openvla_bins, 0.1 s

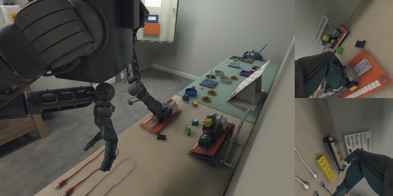R -172 201 580, -49 87 -8, 76 38 -52, 96, tips 15 -12 123, 21 106 124, 4 106 125, -13 107 122. L 57 106 1048, 20 63 75, -85 -27 45, 7, tips 8 -35 121, 15 -70 124, 6 -45 63, -10 -43 55. Base. Camera 687, 2 -86 -51

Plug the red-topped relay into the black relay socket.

128 128 128 128 128 128 255 128 128 128 128 128 128 128 128 128 128 128 128 128 126 127 128 128 128 0 128 128 128 128 128 128 128 128 128 128 128 128 128 128 128
